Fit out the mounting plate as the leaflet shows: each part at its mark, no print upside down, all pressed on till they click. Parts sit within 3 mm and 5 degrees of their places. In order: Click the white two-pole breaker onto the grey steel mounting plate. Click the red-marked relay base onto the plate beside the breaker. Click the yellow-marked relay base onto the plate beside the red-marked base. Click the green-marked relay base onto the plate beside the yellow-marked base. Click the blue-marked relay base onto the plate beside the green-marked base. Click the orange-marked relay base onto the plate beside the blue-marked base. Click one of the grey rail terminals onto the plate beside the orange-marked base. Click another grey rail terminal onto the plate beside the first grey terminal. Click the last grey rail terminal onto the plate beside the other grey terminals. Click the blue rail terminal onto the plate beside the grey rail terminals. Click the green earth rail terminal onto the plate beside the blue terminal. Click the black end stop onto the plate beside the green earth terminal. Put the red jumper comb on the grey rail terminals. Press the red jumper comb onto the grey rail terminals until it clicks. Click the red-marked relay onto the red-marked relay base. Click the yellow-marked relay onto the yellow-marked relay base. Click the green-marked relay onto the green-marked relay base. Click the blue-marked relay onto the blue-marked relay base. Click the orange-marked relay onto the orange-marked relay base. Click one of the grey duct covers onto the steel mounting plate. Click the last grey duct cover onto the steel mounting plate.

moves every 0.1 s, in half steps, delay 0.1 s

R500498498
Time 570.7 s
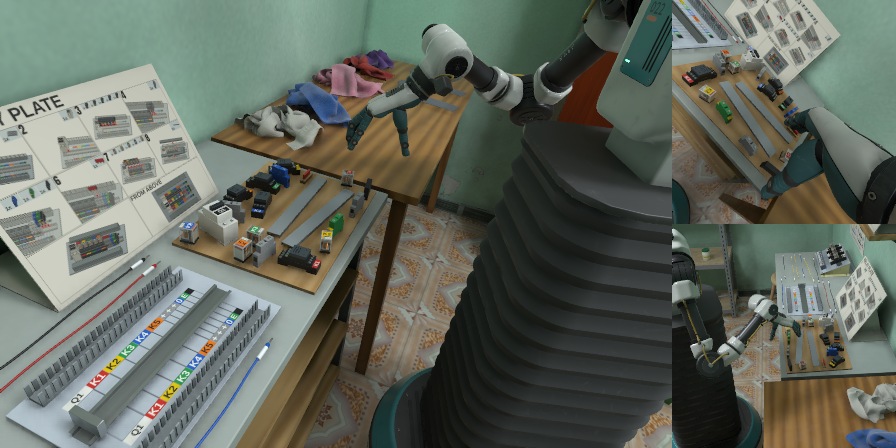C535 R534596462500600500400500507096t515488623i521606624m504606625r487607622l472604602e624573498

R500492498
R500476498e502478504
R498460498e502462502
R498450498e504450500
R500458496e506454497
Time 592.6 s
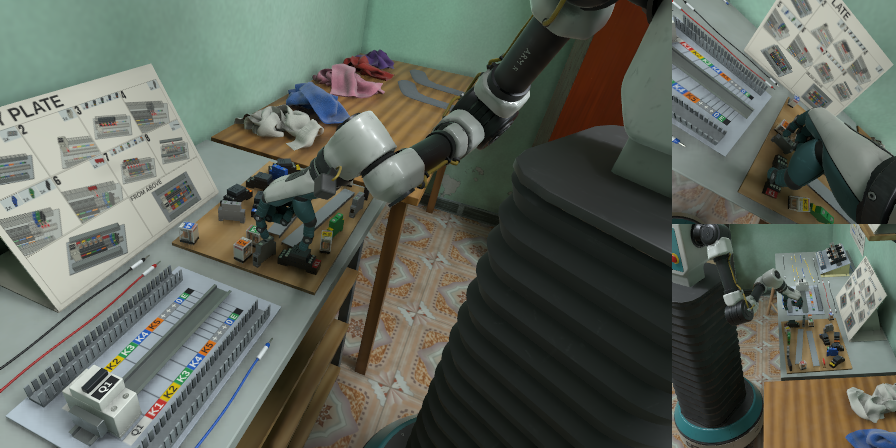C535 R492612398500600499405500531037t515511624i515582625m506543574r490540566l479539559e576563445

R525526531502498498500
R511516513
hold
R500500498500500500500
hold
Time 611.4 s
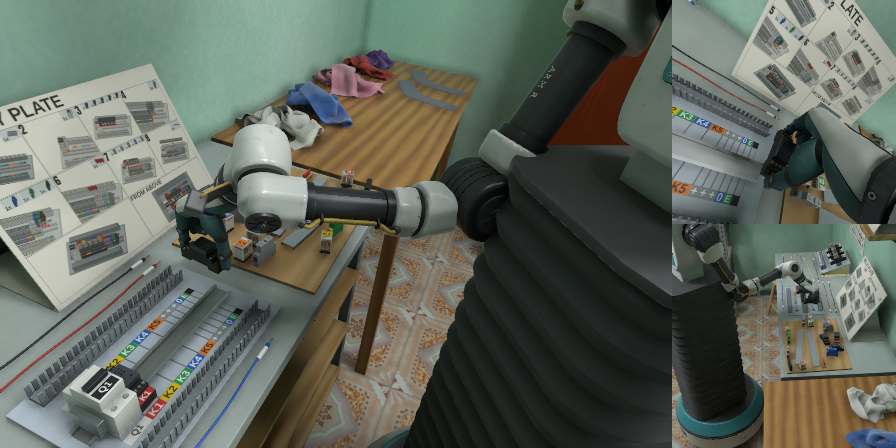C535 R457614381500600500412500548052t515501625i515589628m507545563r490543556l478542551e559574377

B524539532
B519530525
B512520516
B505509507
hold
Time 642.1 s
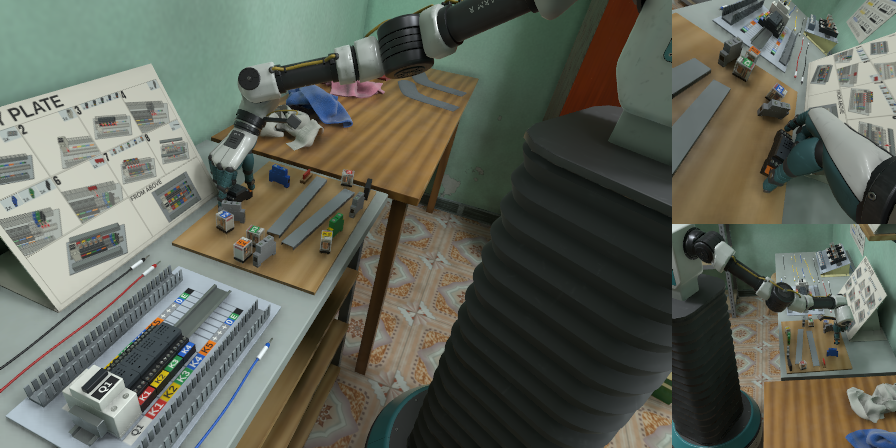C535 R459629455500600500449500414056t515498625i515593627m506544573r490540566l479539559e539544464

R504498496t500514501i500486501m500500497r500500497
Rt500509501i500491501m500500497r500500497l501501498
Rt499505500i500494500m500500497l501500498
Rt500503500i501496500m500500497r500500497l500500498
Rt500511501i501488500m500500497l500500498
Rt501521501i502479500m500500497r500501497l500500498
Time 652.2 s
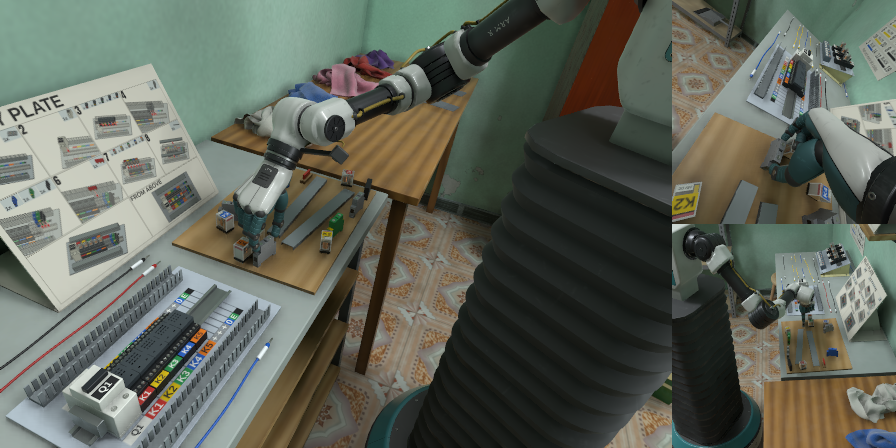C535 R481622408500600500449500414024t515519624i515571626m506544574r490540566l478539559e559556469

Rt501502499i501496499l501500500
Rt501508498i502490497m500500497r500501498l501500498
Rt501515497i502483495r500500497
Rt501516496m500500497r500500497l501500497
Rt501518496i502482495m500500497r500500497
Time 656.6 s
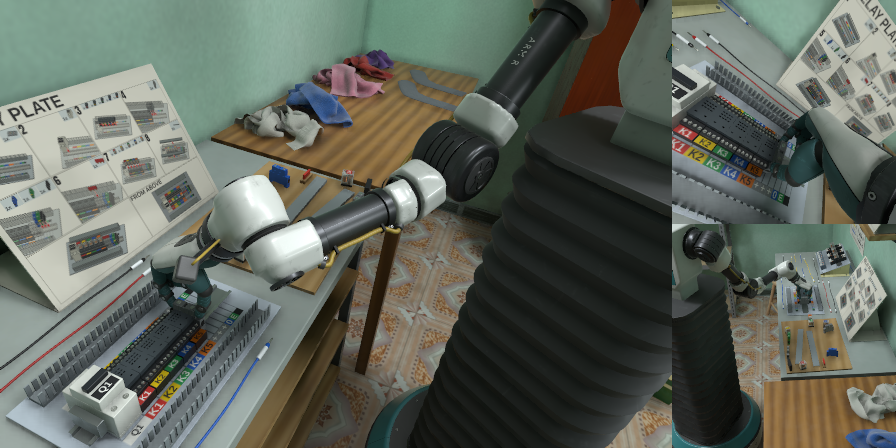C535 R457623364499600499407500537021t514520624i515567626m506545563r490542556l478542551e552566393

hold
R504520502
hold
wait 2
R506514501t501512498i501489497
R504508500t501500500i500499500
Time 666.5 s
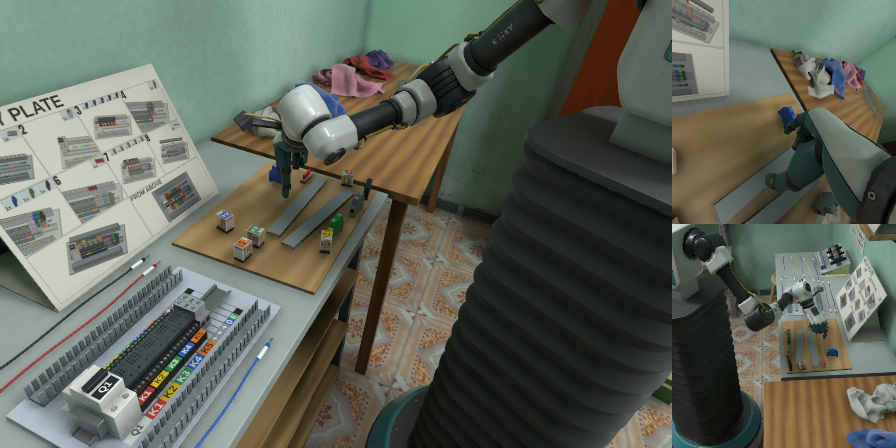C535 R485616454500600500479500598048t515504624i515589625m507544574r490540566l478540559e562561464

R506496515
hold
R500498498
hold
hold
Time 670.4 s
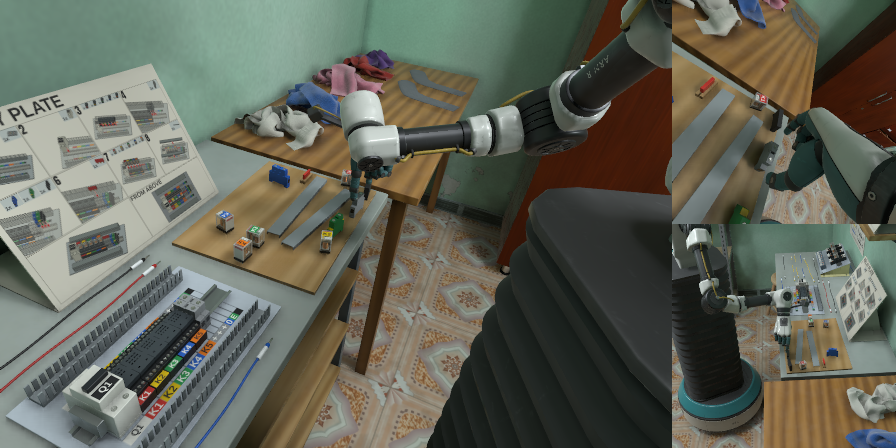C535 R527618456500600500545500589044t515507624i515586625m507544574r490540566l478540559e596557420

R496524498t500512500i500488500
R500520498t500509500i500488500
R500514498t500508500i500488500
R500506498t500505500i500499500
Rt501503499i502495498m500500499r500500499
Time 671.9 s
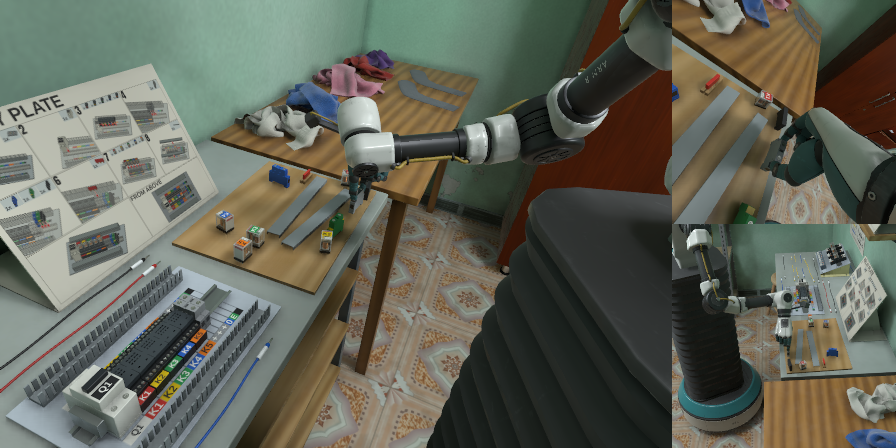C535 R526618455500600500542500591020t515522624i515569626m507544566r491540558l479541553e594560417

R451444438500466500500r499501499l500501498
R435464418500454500500
R425482404500448500500m500501499r499501499
R418494396500444500500
R418498396498442502500
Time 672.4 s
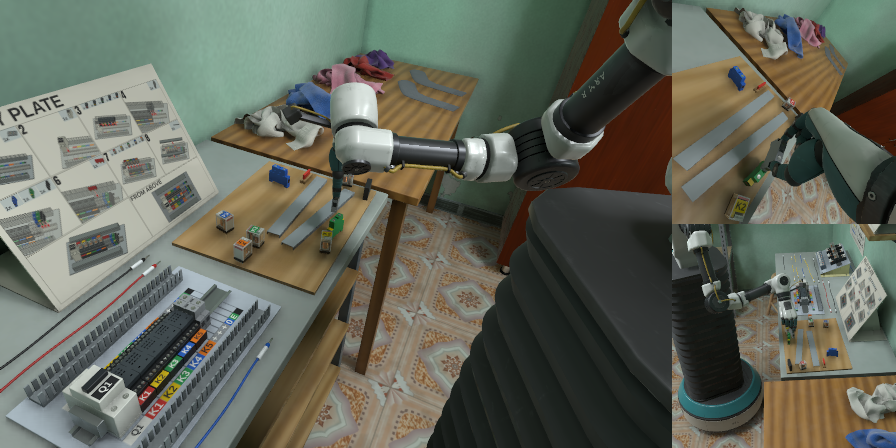C535 R511608436500600500508500600020t515522624i515569626m507545563r490542556l478542551e591567408

R418500396498442502500r500502499
R419498398500442502500
R420498396500442502500
R420498396500442502500
R420498396500442502500
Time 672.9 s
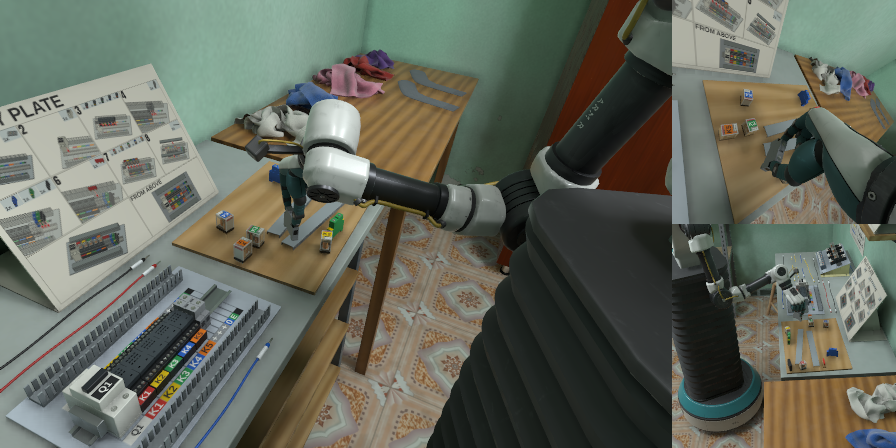C535 R490608410500600499458501591021t515522624i515569626m507545563r490543556l478542551e580578381

R420498396500442502500
R420500396500442502500
R421506398498442502500
R427520405498446502500
R437540416498454502500
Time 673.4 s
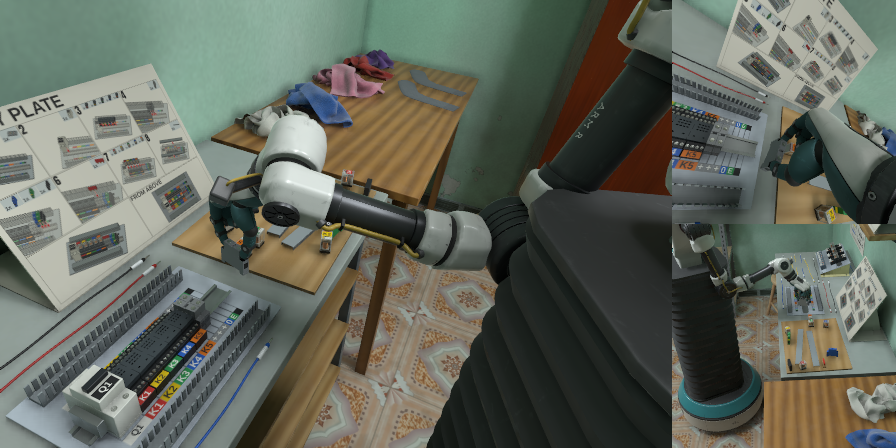C535 R469609383500600499419501558021t515522624i515569626m507545563r490543556l478542551e568578360

R453550436500464502500
R471542458498476502500
R486528478498488502500
hold
R502502498
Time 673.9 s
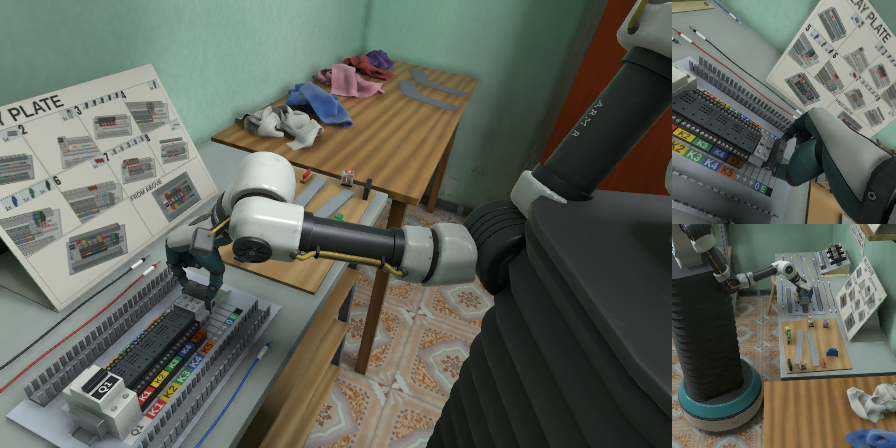C535 R460619371500600498407501538021t515522624i515569626m507545563r490543556l478542551e562576354

hold
hold
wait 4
R503500494502502500500t501520495i503478493
R501506490t501522495i503477493
R501510490502502500500
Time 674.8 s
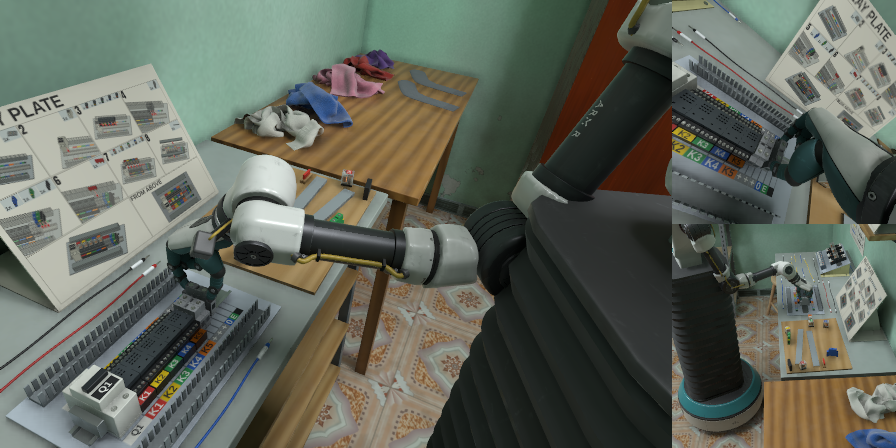C535 R460620371499600498408500538021t515522624i515569625m507545563r490543556l478542551e562576354

R500512496t502522494
R500514498
R502516500
R502518498
R504522498
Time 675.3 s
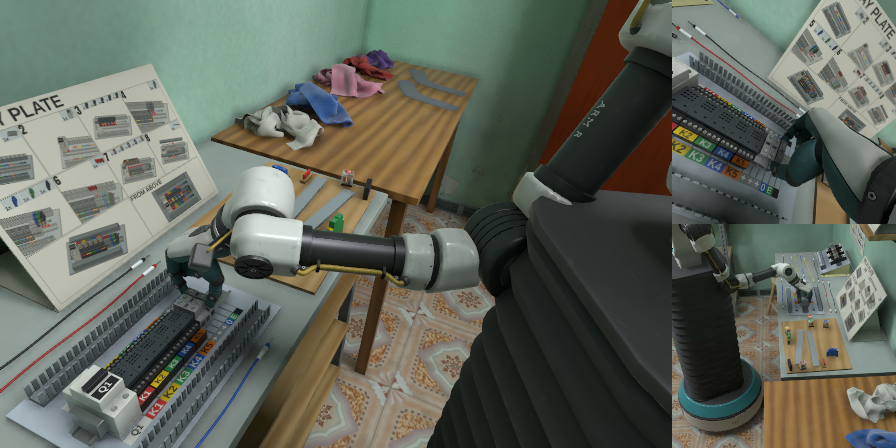C535 R460623370499600499408499539021t515521624i515568625m507545563r490543556l478542551e562576353

R504522498
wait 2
R504514498t501511498i502489497
R504508498t500501500i500500501
R504504498t500498500i500502500
R504498500t500496500i500504500
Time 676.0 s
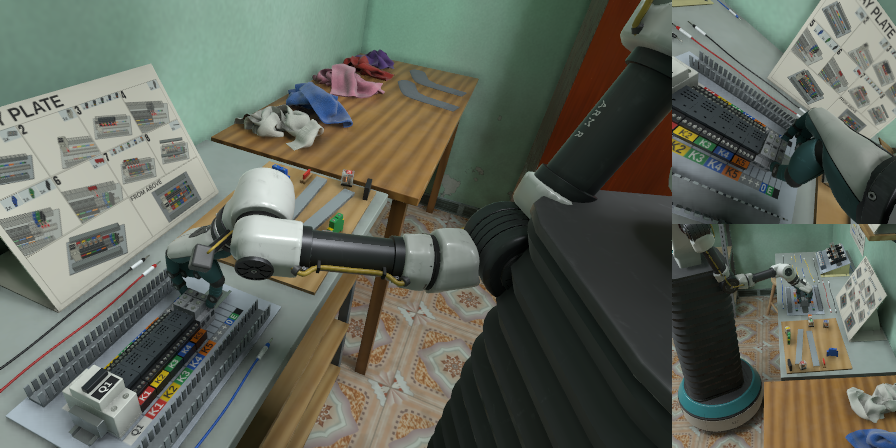C535 R460623370499600499408499539022t515520624i515569625m507545563r490543556l478542551e562576353

R505488509t500490500i500513499m500499503r500499502l500499501
R508476521t500483500i500523499m500499506r500496504l501497503
R511464544500502500500t500488501i500516500m500500506r500499505l500499504
R514462566t500495500i501506500m499500506r500499503l500499503
R517472593500504500500i500499500m499500505r500501504l500501504
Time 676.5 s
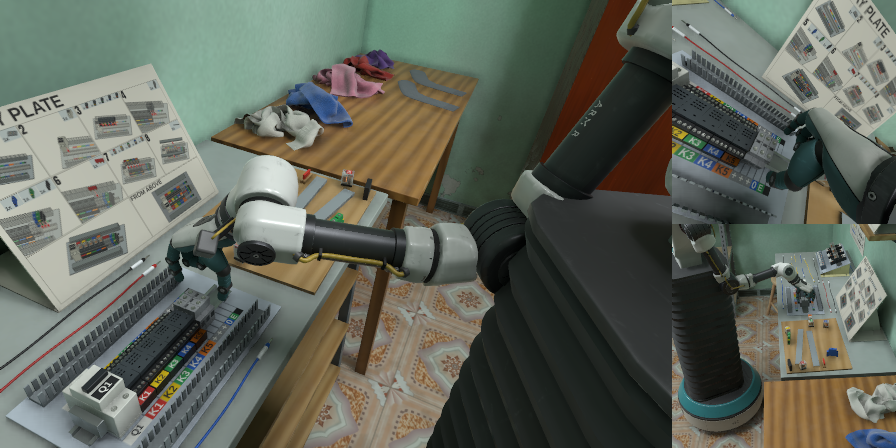C535 R461619375499600499408500539048t515505624i515590625m507544568r490541559l478540554e563576357

R521486609i500499500
R524494620500504498500m500500502r500501503
R524496620500504500500r500500502l500500501
R524496620502504500500
R526496618502504500500r500499501
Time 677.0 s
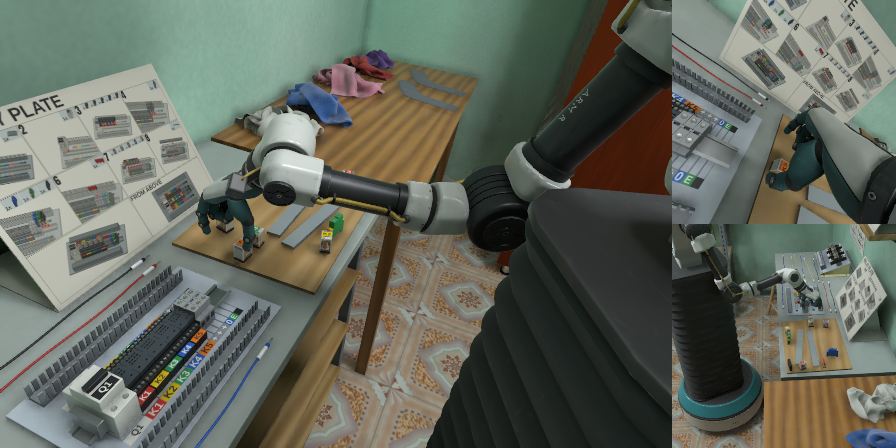C535 R466616403500600499409500542047t515505624i515589625m506544574r490542564l478540558e567576380

R524496620502504500500r500499501l501499501
R524498622500504500500
R524496622500504500500
R526496622502504500500l500500501
R526496620502504500500
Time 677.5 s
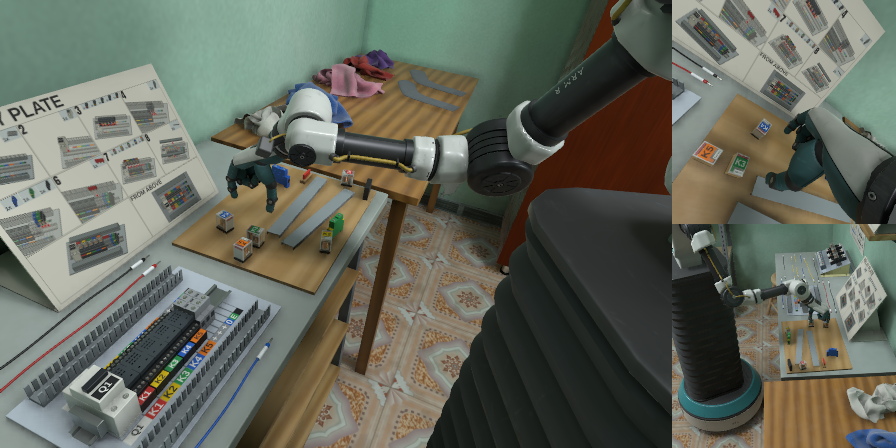C535 R472616434500600499411500545047t515505624i515589625m506544574r490540566l479539559e572567404

R524496620502504500500
R522494619500504500500
R523494615502504500500
R520494601502504500500
R517496579
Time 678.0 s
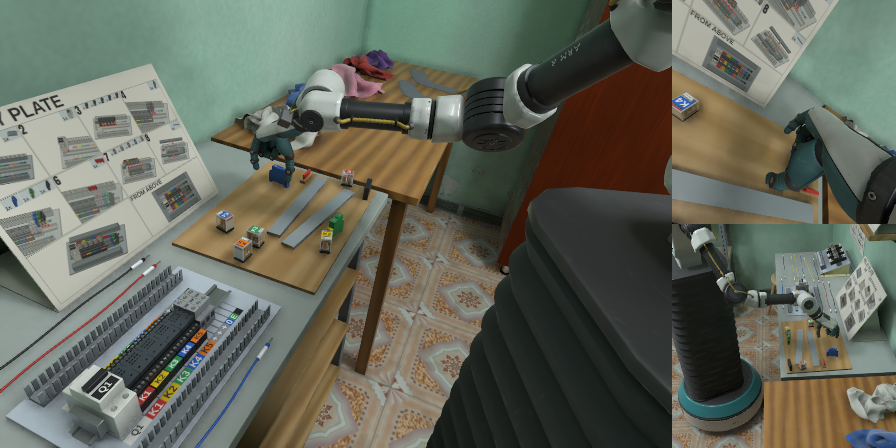C535 R478616466500600500412500548047t515505624i515589625m506544574r490540566l478539560e570556418

R512496554502502500500
R508496531
R504496515
hold
hold
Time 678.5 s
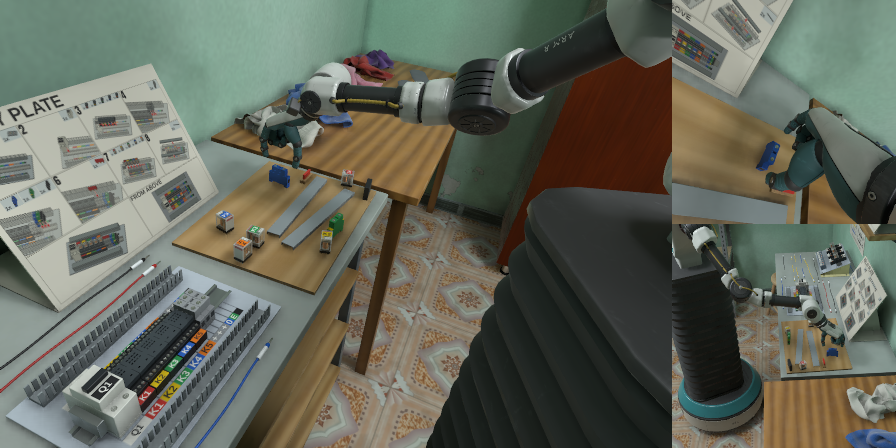C535 R480616479500600500413500549047t515505624i515589625m506544574r490540566l478539560e565551421

R502496496
hold
R502500496500502500500t500513500i500487500
R500506496
R501516494t500512500i500488500
R500522496t500509500i500488500
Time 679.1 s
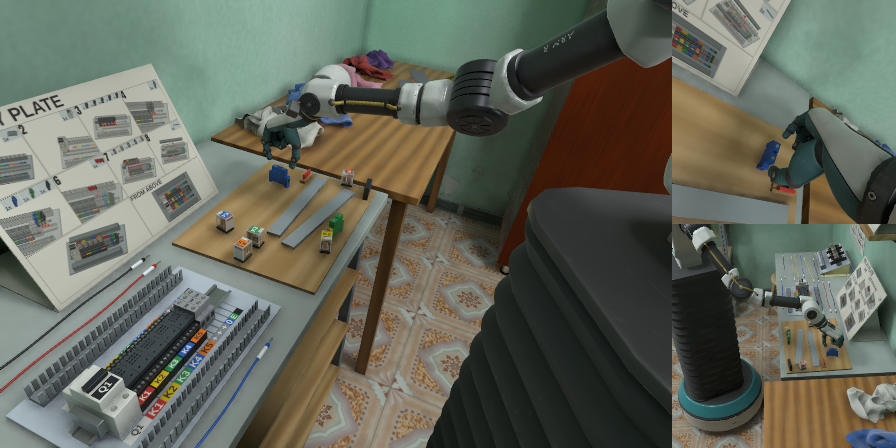C535 R480618479500600500414500550030t515516624i515578625m506544574r490540566l478539560e565551420

R502524496t500508500i500488500
R500516496t500508500i500493500
R502510496t500501500i500498500
Rt501508498i502491497m500500498r500500499l501500498
Rt501514497i502484496m500500497r500500497
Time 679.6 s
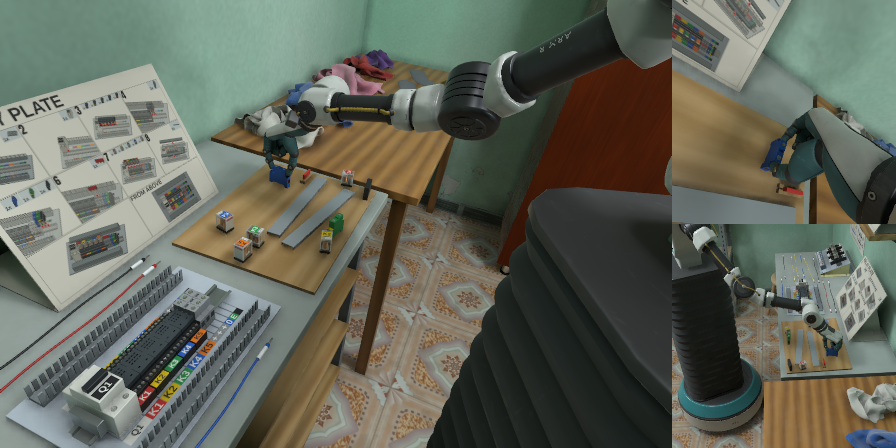C535 R480623479500600500413500550022t515521625i515570626m506544574r490540566l478539560e561552418

Rt501516496i502483495m500500497l501500497
Rt501518496i502483496m500500497r500500497
Rm500500497r500500497l501500498
Rt502517496m500500497r500500497l500500498
R503494494m500500497r500500497l500500498
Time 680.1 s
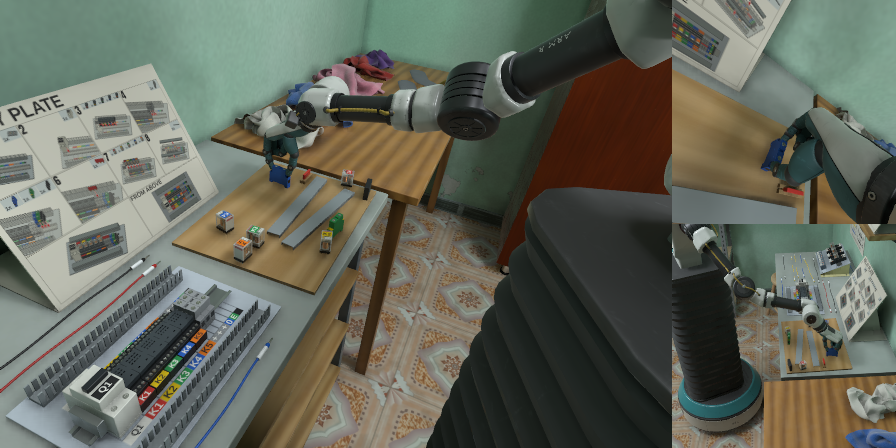C535 R480623479500600500413500550020t515522624i515569625m506544569r490540561l479539556e561552418

R500484486
R497470473m500500497r500501497l500501498
R494448449500498500500
R491436426500496500500
R487442402500492500500i503482495m500501498r499501499l500501498
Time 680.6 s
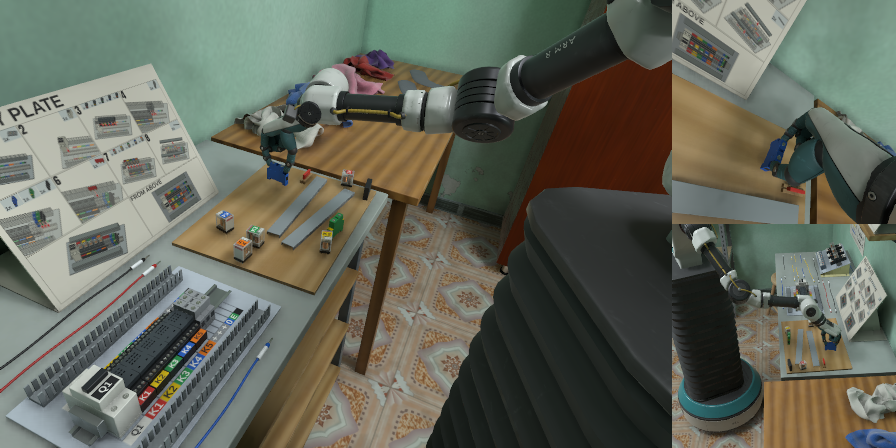C535 R479616472500600500413500549020t515522624i515569625m506544564r490541557l479540553e567554419

R482458381498492500500
R479476369498492500500
R477490368498492500500i502482495r500501499
R479496369500490500500
R477496368500490500500
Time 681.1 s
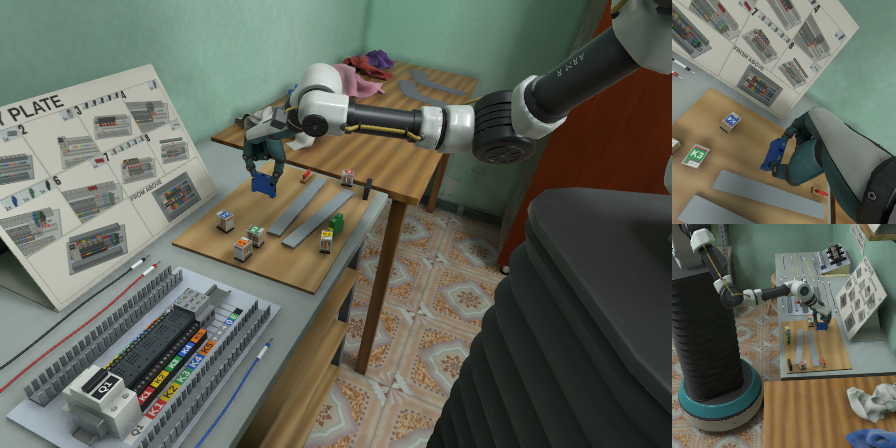C535 R474609442500600500410500543021t515522624i516569626m506545563r490542556l478541551e575560414

R479496371500492500500
R479496369498492500500
R479498371498490500500
R479498373500490500500
R481508387500492500500
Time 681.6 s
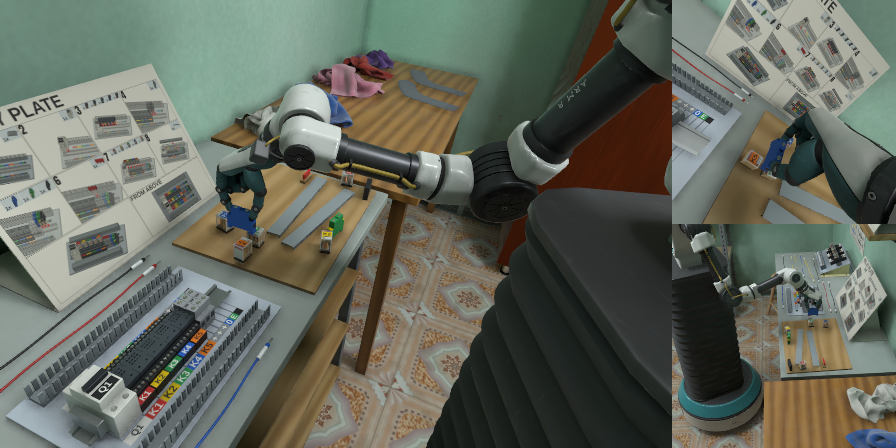C535 R469609409500600500407500536021t515522624i515569625m506545563r490542556l478541551e571573392

R485516404500494500500
R492524433
R495524457500498500500
R496516479
hold
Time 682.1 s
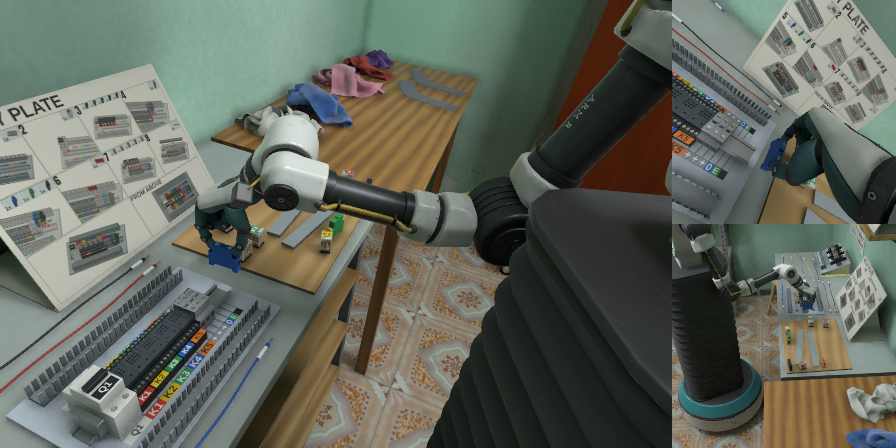C535 R466615390500600500405500532021t515522624i515569625m506545563r490542556l478541551e567577372

hold
hold
R502496498 B502503497
B507513488
B514526477
B519535470
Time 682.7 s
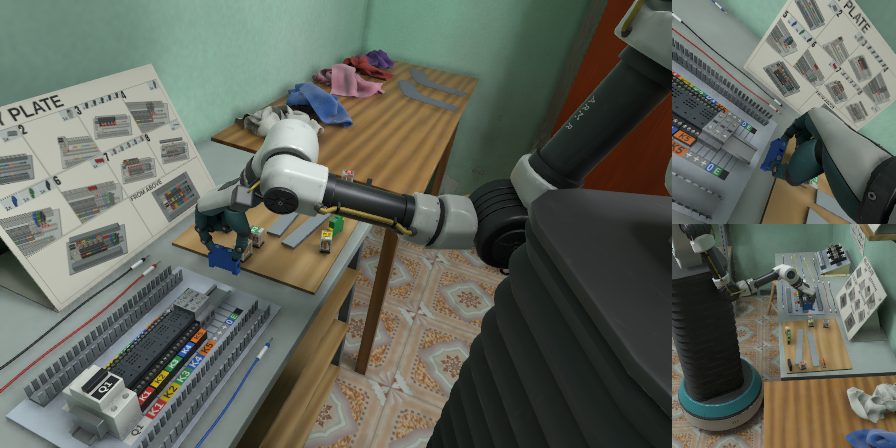C535 R466615391500600500406500534021t515522624i515569625m506545563r490542556l478541551e567577369

B519534471
B514525479
hold
hold
hold
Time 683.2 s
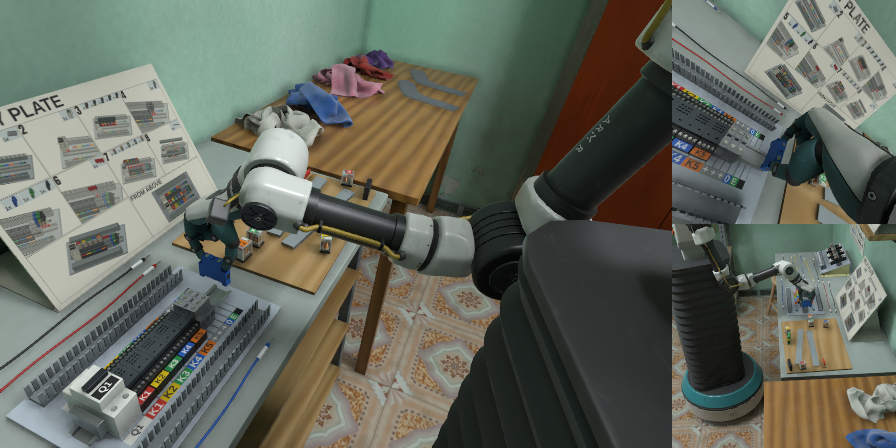C535 R463615384501600501409500541021t515522624i515569625m506545563r490542556l478541551e564577357

hold
hold
hold
hold
hold
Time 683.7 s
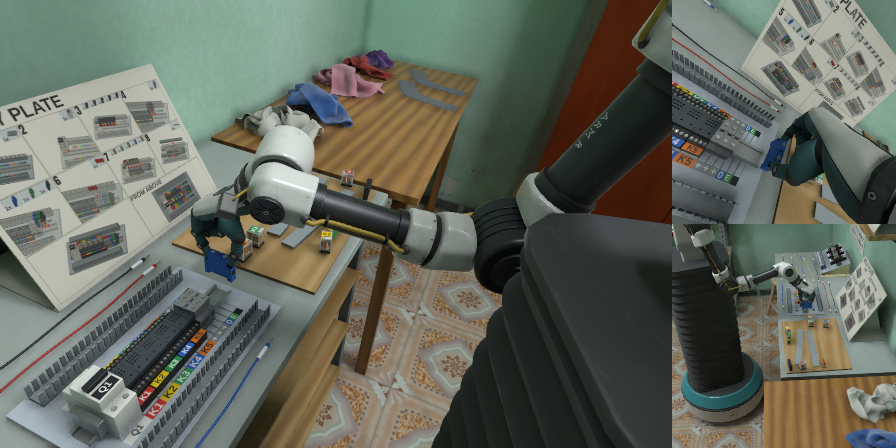C535 R465615386500600500409500541021t515522624i515569625m506545563r490542556l478541551e564577357

hold
hold
hold
R498496486
R493498473500498500500
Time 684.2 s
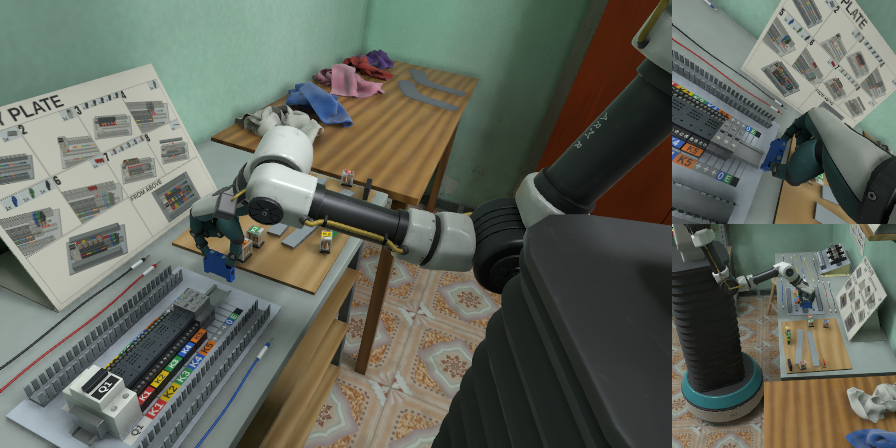C535 R465615386500600500409500541021t515522624i515569625m506545563r490542556l478541551e564577357

R489504456500496500500
R486510446500496502500
R488516450500496502500
R492518465
R498512482
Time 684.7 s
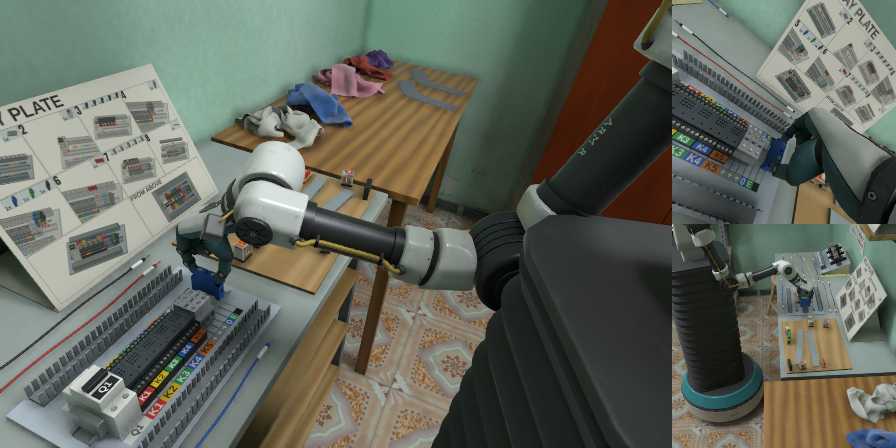C535 R462617376499600500408499539021t515522624i515569625m506545563r490542556l478541551e562578349

hold
hold
hold
R499500494t502520496i503479494r500501500
R497506492498502500500t502522495i503477493
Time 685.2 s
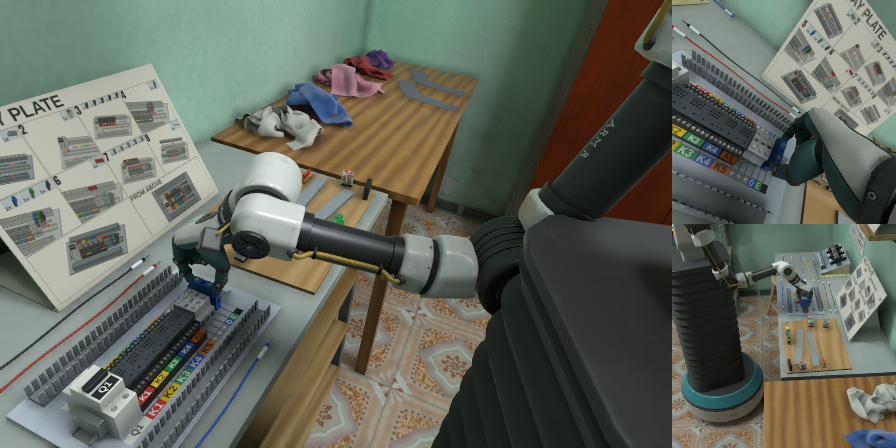C535 R461619374499600500408499539021t515522624i515569625m506545563r490542556l478541551e562578347

R499510492t502522494
R500512498t502523494
R502514498
R502516500
R502518498
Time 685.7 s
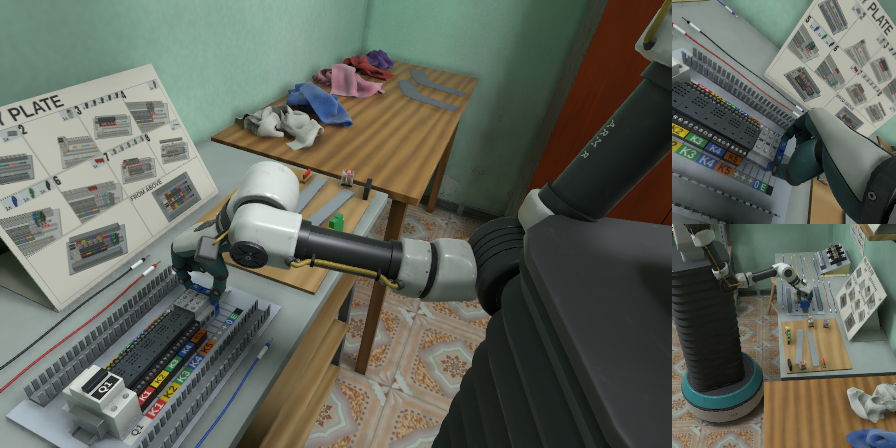C535 R461622373499600499408500539020t515522624i515568625m506545563r490543556l478541551e561577346

R502522498
R502522498
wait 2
R502514498t501512498i502489497
R502508498t500501500i500501500
R502502498t500498500i500502500
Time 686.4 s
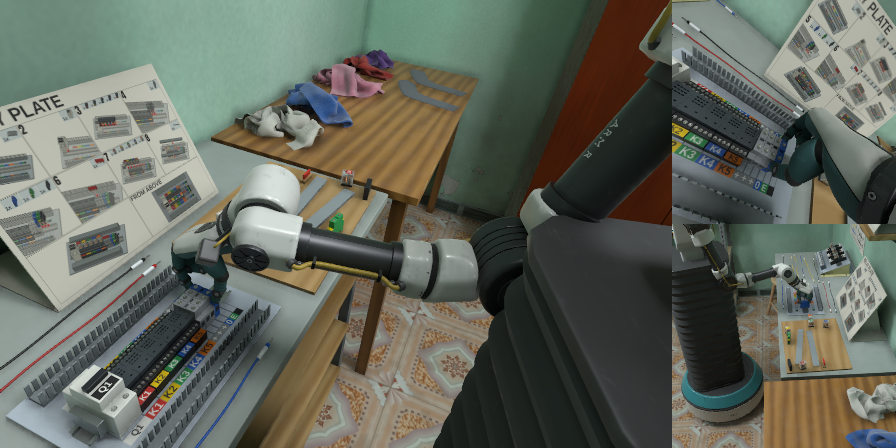C535 R461623373498600499408499539021t515521624i515568625m506545563r490543556l478541551e561577347

R502498498t500496500i500504500
R504486500502502498500t500491500i500512500m500499503r500499502l500499501
R508474503502504500500t500491500i500513500m500499507r500500504l501497503
R518462516500514500500t500497500i500508500m500498507r500499504l501498505
R532462532500528500500i500502500m500500506r500499503
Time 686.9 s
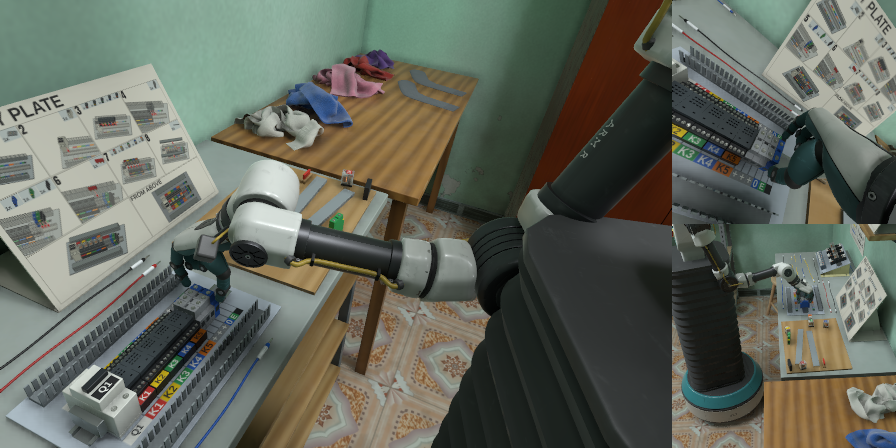C535 R461621374499600499409500541035t515512624i515579625m506544566r490542558l478540552e562578346

R550472552500544500500m500500505r500497504l500500502
R564488568500558498500r500498504l500500502
R577496582500568498500
R582496588500574498500r500500502l501500502
R584496590500576498500r500500502
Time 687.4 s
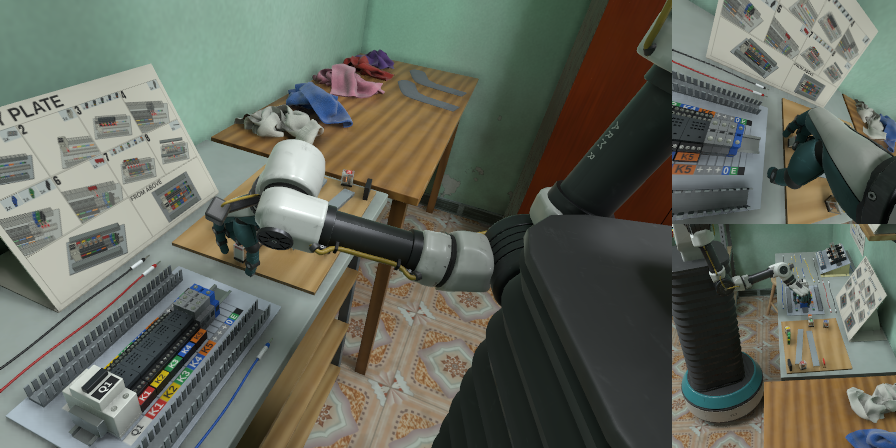C535 R475616388499600499433501574035t516512624i515582625m506543574r490540564l478539557e569579352

R584498590502578498500l500500502
R584498590502578498500
R584498590500576498500
R584496590500576498500
R580498586500574498500
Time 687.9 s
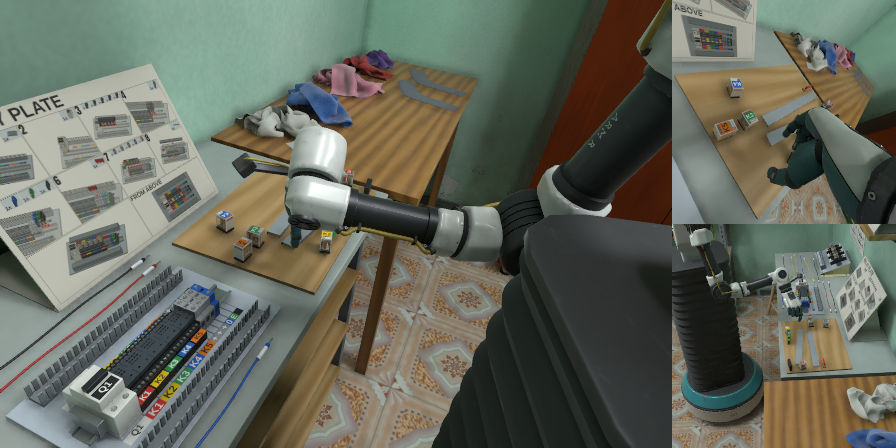C535 R496616412499600499494501600035t516512624i515582625m506543574r490540566l478539559e576577368

R571498577500566498500
R559496563500554498500
R541496543500538498500
R525496525500522498500
R511496509500510498500
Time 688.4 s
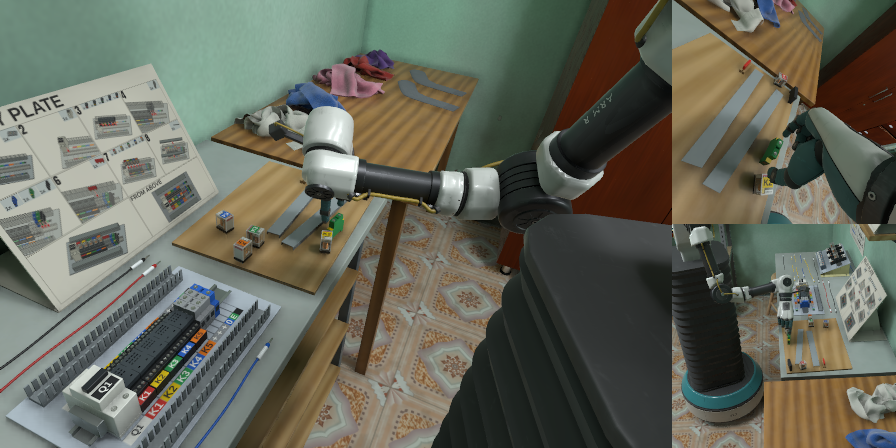C535 R513616430499600500545501589035t516512624i515582625m506543574r490540566l478539559e579571384

hold
hold
hold
R500498500
R500500500i500499500
